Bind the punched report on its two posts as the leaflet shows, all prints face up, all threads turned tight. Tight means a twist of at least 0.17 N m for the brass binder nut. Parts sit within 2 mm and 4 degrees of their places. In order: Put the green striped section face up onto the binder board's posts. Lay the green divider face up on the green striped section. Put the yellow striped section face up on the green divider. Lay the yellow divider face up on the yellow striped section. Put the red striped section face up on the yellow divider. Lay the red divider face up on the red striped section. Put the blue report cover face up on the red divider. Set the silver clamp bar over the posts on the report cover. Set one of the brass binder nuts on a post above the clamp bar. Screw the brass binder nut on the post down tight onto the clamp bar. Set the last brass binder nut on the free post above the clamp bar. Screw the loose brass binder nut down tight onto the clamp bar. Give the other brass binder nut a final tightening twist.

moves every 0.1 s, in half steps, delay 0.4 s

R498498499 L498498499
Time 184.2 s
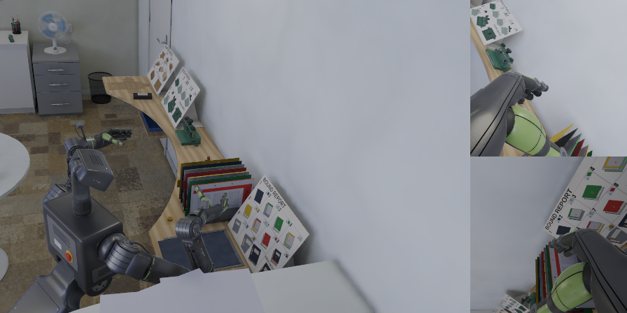C530 R504737592484485598591536520096t515488623i521606624m504606625r487607622l472604602e506809543 L404743693600502496496503400096t515512623i521394624m504394625r487393622l472396602e346818685

hold
Li501500500r500511501l500502501
Li502500500m501500500r500542494l502524507
Li502500500m502500500r502563467l506554496
Lr503550448l507561468
Ll505538455
Ll501511465
Ll500499487
Lt500499500i500501500m500501500r500499495l500498494
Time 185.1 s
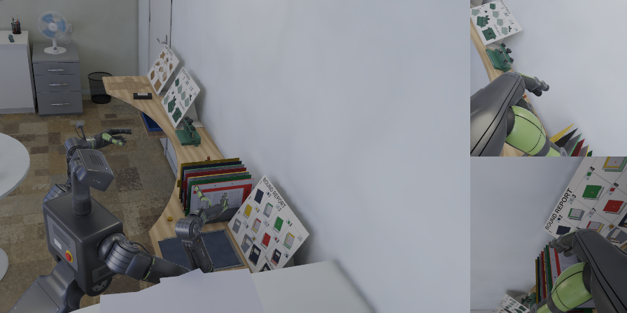C530 R503737592484485598591536520096t515488623i521606624m504606625r487607622l472604602e506808543 L404743693600502496495503400096t515512623i523395624m505394625r488450602l476439605e346818685

L500496500t500488501i500515501m500512500
L500492500
L500492500t500486501i501513500m500512500
Lt500488500i501511500m500512500
Lt500487500i500512500m500512500
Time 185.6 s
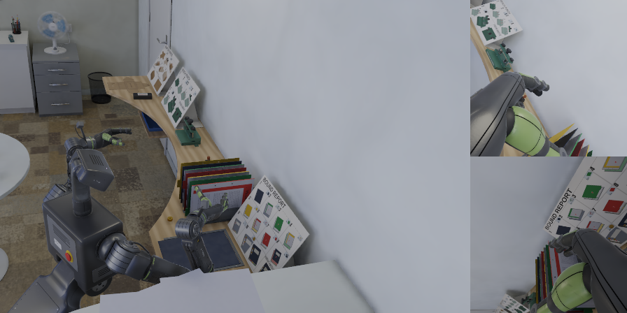C530 R503737592484485598591536520096t515488623i521606624m504606625r487607622l472604602e506808543 L404743693600502496495503400096t515511623i523396625m506395625r490460568l478461561e346818685

Lt500488500i500512500m500512500
Lt500489500i500512500m500512500
Lt500490500i500512500m500512500
Lt500491500i500512500m501512500
L499496497t500490500i500511500m501512500
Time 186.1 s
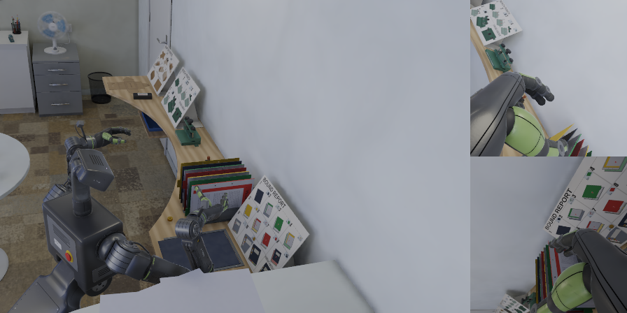C530 R503737592484485598591536520096t515488623i521606624m504606625r487607622l472604602e506808543 L404742693600502496495503400056t515489624i524420625m506416625r490460566l479461560e346817685

Lt500490500i500506500m500508500
Lt500491500i500503500m500506500
Lt500496500i500501500
Lt500500499i500502500
R500498500 Lt500495499i499503499m500504499r500500499l500500499
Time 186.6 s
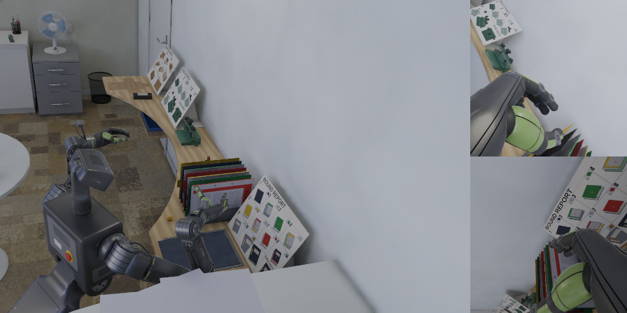C530 R503737592484485598591536520096t515488623i521606624m504606625r487607622l472604602e506808543 L404742693600502496495503400022t515474625i524438626m507435626r490460566l479461560e346816686

R500490500e500494500 L500490500t500498500i500500499m500501500r500501500e500492500
R500478500e500480500 L500478500i500499500r500501500e500480500
R499466497e500468500 L498466499r500500501l501500500e500468500
R499456497e503456499 L498456499r500499500e499456502
R500448500e503450499 L500448500e499450506
R500450500e503452499 L500452500e500452504
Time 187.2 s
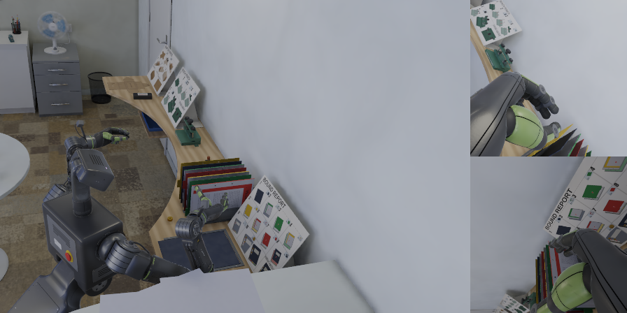C530 R504736592484485598591536520096t515488623i521606624m504606625r487607622l472604602e506808543 L404741693600502496495503400009t515466624i523441625m507441625r490460566l478461559e346815686

R498456499e500458500 L498458499e499458502
R498460499e500462500 L498460499e500460500
R498460499e500462500 L498458499e500460500
R498460499e500462500 L499458497e500460500
R498460499e500462500 L499460497e500462500
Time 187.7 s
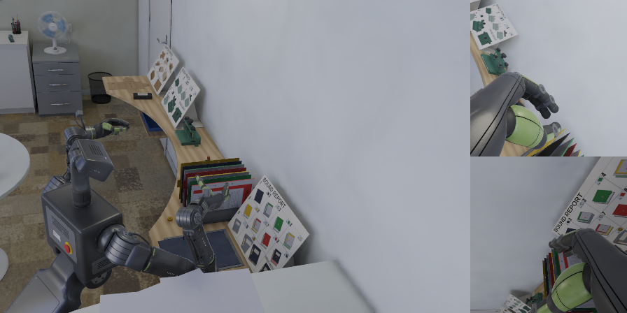C530 R504724592484485598591536520096t515488623i521606624m504606625r487607622l472604602e507796542 L404729693600502496495503400011t515467624i524440625m507440626r490460566l479460559e346803687

R499460497e500462500 L500462500e501464498
R499460497e500462500 L500460500e501462498
R498460499e497464501 L498460499e501462498
R498460499e497462501 L498458499e501462498
R498462499e497466501 L499462497e500466496
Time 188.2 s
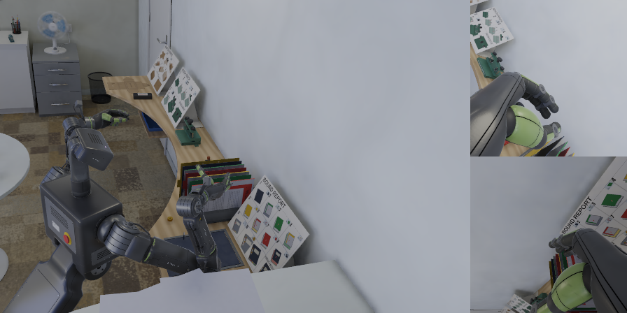C530 R504713592484485598591536520096t515488623i521606624m504606625r487607622l472604602e507785542 L404718693600502496495503400011t515467624i524440625m507440626r490460566l479460559e346792687

R498472499e495476502 L499472497e501476492
R499484497 L498486499
hold
R498498499
hold
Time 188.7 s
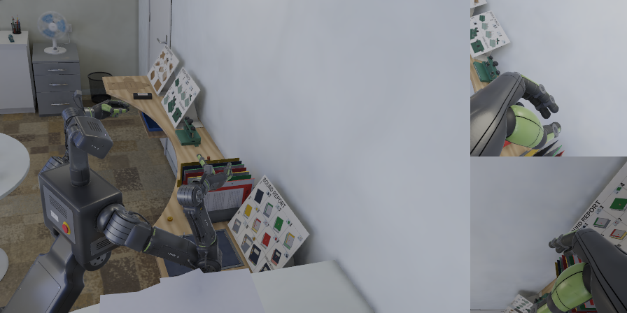C530 R504703592484485598591536520096t515488623i521606624m504606625r487607622l472604602e506774542 L404708693600502496495503400011t515467624i524440625m507440626r490460566l479460559e346782686

L497496497
hold
R497494497
R493484492503500497500
R487468485509500491500
R480448476513502486500e511466509
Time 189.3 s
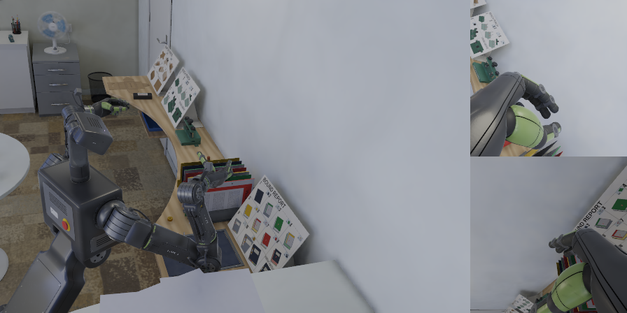C530 R504701592484485598591536520096t515488623i521606624m504606625r487607622l472604602e506773543 L404706693600502496495503400011t515467624i524440625m507440626r490460566l479460559e346780686

R473432468516502483500e516454514
R463420459521500479500e516444514
R453414448524502476500e517436510
R445410438527502475500e516428507
R437412430527502473500e513424501
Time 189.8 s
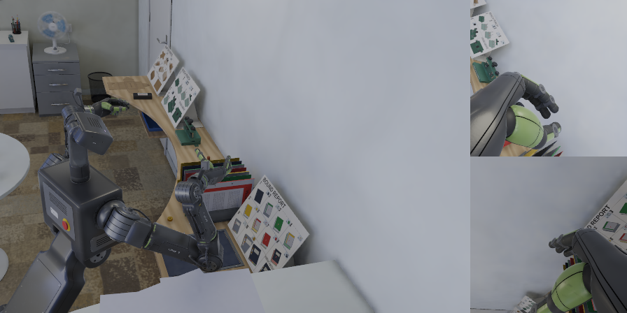C530 R501694589484481597593529521096t515488623i521606624m504606625r487607622l472604602e507768543 L404706693600502496495503400011t515467624i524440625m507440626r490460566l479460559e346780686

R433418424530502472500e506424501
R430426422530502472500e505428498
R430436422527502473500e502432495
R432448426524500476500e500438491
R440460434522500479500e495446491
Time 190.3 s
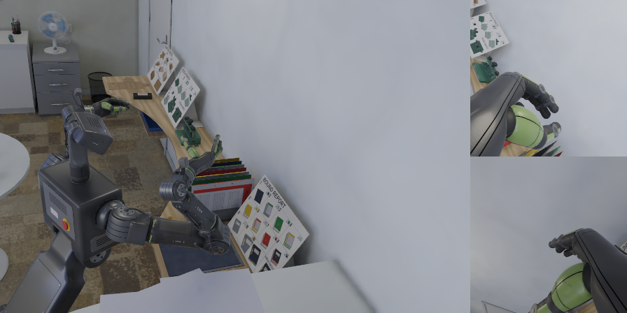C530 R489671574479464591597502523096t515488623i521606624m504606625r487607622l472604602e512750545 L404706693600502496495503400011t515467624i524440625m507440626r490460566l479460559e346780686

R448470444519502482500e495454491
R460480458515500487500e494466493
R475488473510500492500e495480496
R488496488
R495498496
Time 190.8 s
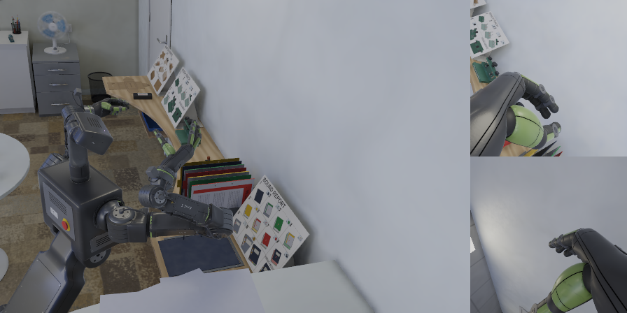C530 R470654553470448580595474519096t515488623i521606624m504606625r487607622l472604602e512731543 L404706693600502496495503400011t515467624i524440625m507440626r490460566l479460559e346780686

hold
hold
hold
hold
hold
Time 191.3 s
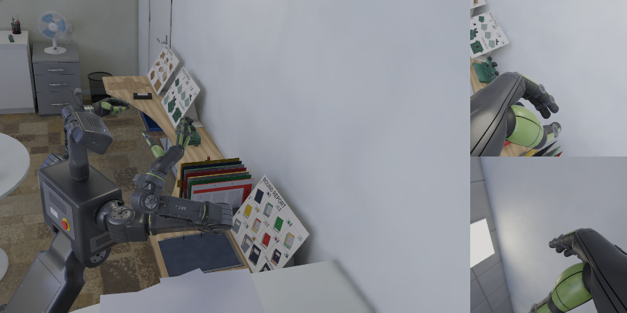C530 R464651547467444576593466516096t515488623i521606624m504606625r487607622l472604602e511726541 L404706693600502496495503400011t515467624i524440625m507440626r490460566l479460559e346780686

R498498499
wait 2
R498498499
L500496500502500501500
L504494500506502501500
L509490500510502502500
L513486501514502504500
L517482501518504504500
L522480501522504505500
L526478501527504508500e494484508
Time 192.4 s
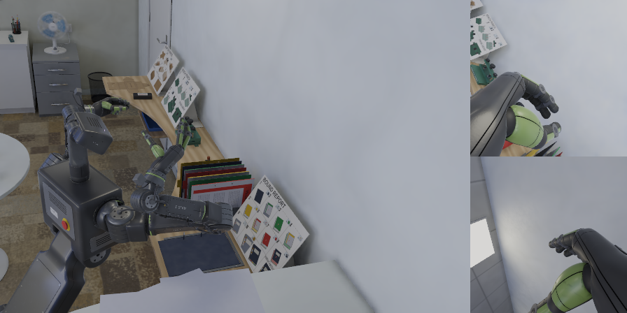C530 R464651547467444576593466516096t515488623i521606624m504606625r487607622l472604602e511726541 L405705693600503495495506400011t515467624i524440625m507440626r490460566l479460559e346780686

L530476502532504508500e491482509
L531474503534502507500e494482508
L535472505538502508500e496480509
L538472508542502508500e496478509
L542474508546500510500e495478511
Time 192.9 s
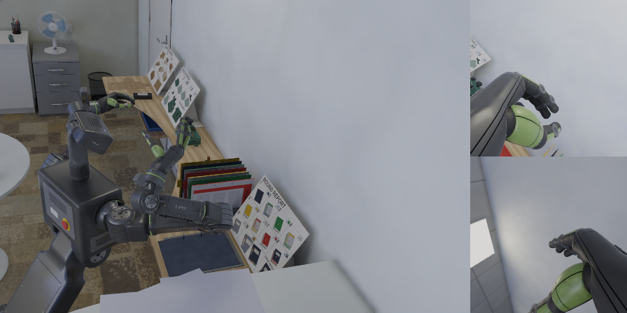C530 R464651547467444576593466516096t515488623i521606624m504606625r487607622l472604602e511726541 L411701693599510492490526404011t515467624i524440625m507440626r490460566l479460559e346777687

L543476511551498509500e496476509
L544478513553496508500e492476507
L546482519557494510500e492474507
L547484523560490512500e494472508
L545486527563488511500e490470508
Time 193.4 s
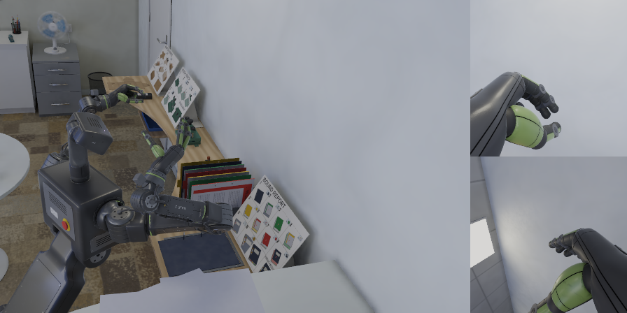C530 R464651547467444576593466516096t515488623i521606624m504606625r487607622l472604602e511726541 L423694696597522497484561422011t515467624i524440625m507440626r490460566l479460559e345770690

L543492530568486511500e489470506
L543496537571482512500e489470506
L538500541573480513500e487470505
L532504547576476512500e483470503
L525508551580474512500
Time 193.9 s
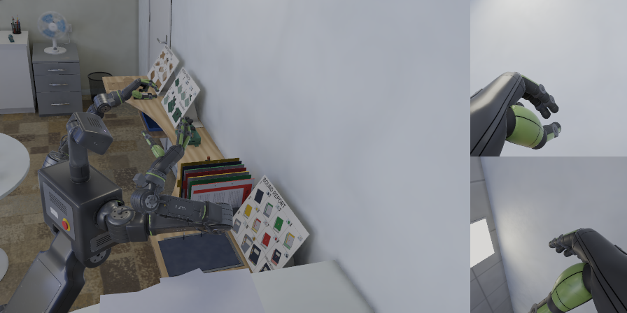C530 R464651547467444576593466516096t515488623i521606624m504606625r487607622l472604602e511726541 L436691703594529520479592466011t515467624i524440625m507440626r490460566l479460559e343762693

L519512555582474513500
L511516560584472513500
L500518559586470512500
L495508535584478507500
L500482485574498496500e493468501
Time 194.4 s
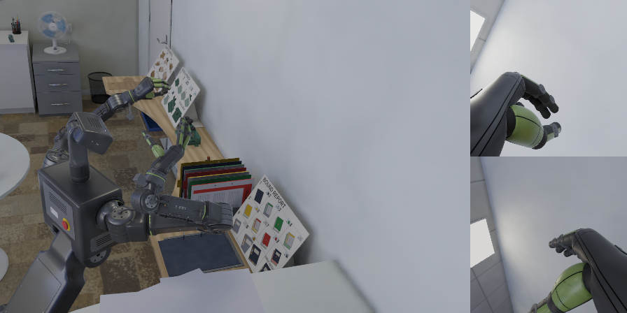C530 R464651547467444576593466516096t515488623i521606624m504606625r487607622l472604602e511726541 L445692718582513555466589529011t515467624i524440625m507440626r490460566l479460559e338753694

L510460430562522488500
L510456395554536487500
L509472381553542493500e516462503
L511498382561542501500e521454503
L516530387574540507500e523454502
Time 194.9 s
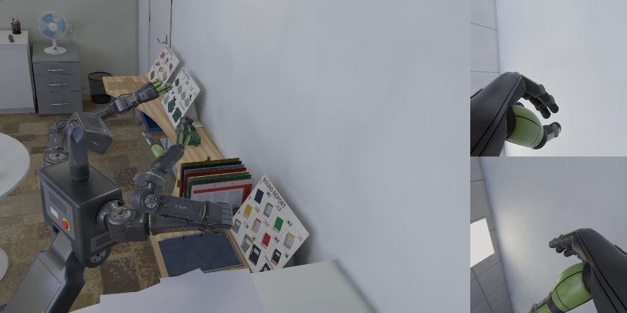C530 R464651547467445576593466516096t515488623i521606624m504606625r487607622l472604602e511726541 L446691724573468560456546577011t515467624i524440625m507440626r490460566l479460559e334745694

L516562395580538512500e532450501
L510584410582538517500e529446498
L495602428581538525500e524452495
L478608451580538532500e523448493
L460610478575538538500e520446489
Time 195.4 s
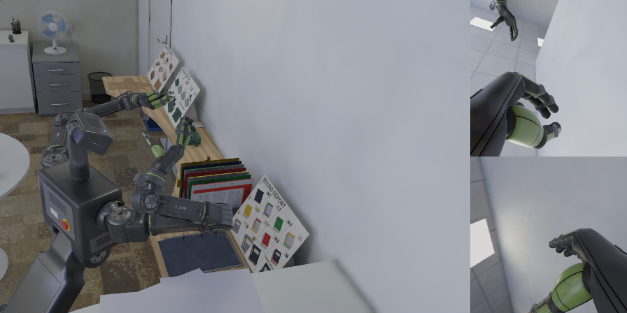C530 R464651547467444576593466516096t515488623i521606624m504606625r487607622l472604602e511726541 L451690691586449502492490599011t515467624i524440625m507440626r490460566l479460559e338734695

L444604503570536544500e520442485
L428592525565532551500e516444483
L412574544561528556500e513442480
L401554559557524558500e512442477
L404536567555522558500e517450477
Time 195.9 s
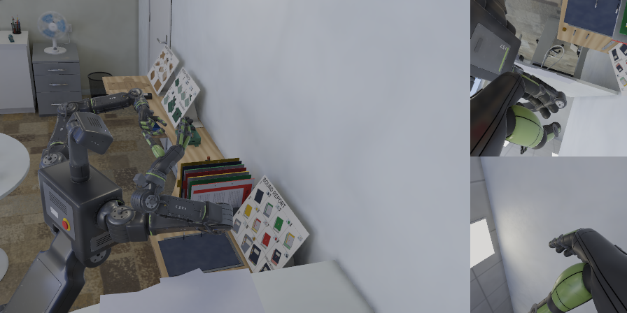C530 R464651547467444576593466516096t515488623i521606624m504606625r487607622l472604602e511726541 L446721676584495446536431562011t515467624i524440625m507440626r490460566l479460559e344720693

L432526568554520546500e526460481
L471520564550522529500
L501518557547526517500
L511512553544530513500
L510506551540528514500
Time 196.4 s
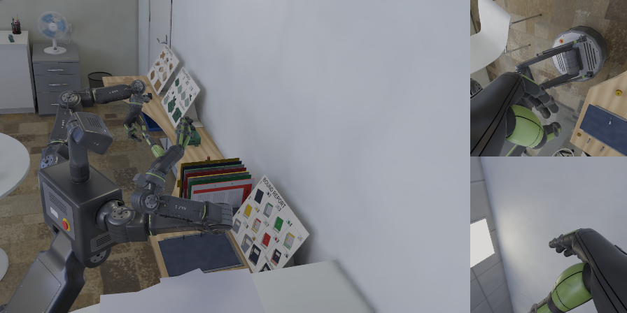C530 R464651547467444576593466516096t515488623i521606624m504606625r487607622l472604602e511726541 L420741691553564444581442510011t515467624i524440625m507440626r490460566l479460559e348706688

L509500548537526515500
L509494543535526516500
L511490540532526517500
L510486537528522515500
L508484532527520514500e525496494
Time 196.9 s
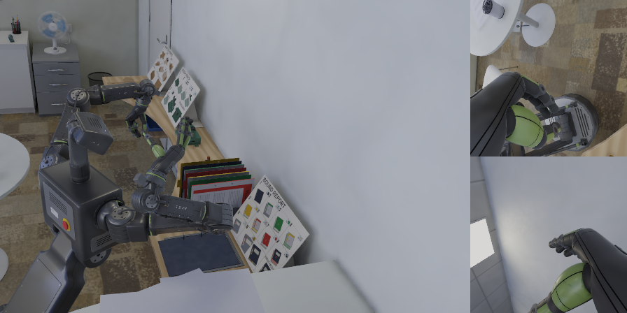C530 R464651547467444576593466516096t515488623i521606624m504606625r487607622l472604602e511726541 L419745709528590467586461468011t515467624i524440625m507440626r490460566l479460559e357700685

L505482528522518514500e521500496
L505482524520516513500e520498496
L506482520518512513500
L503486517515510511500
L502486514511508509500
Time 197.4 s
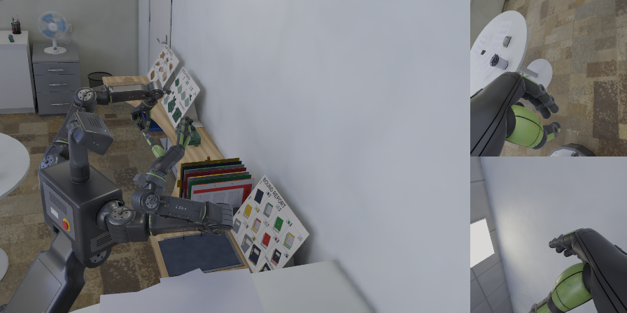C530 R464651547467444576593466516096t515488623i521606624m504606625r487607622l472604602e511726541 L420742720508599489580487442011t515467624i524440625m507440626r490460566l479460559e365697682

L502488510510508507500
L499490506506506505500
hold
L497496501502500501500
hold
